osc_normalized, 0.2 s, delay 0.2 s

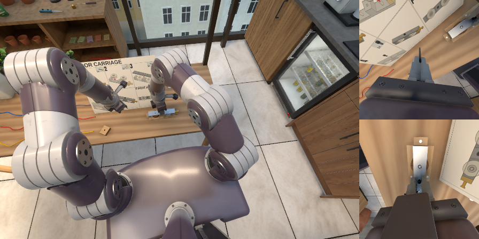R 463 -25 40, 1 0 -100, 100 9 1, 16. L 478 172 152, 34 -1 -94, -79 -55 -28, 4. Camera 4 -15 826, 43 -11 -90, -26 -97 0

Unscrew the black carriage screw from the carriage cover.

[0.004, -0.001, 0.003, 0.006, -0.007, -0.709, 0.66, 0.000, 0.000, 0.000, 0.000, 0.000, 0.000, 1.00]
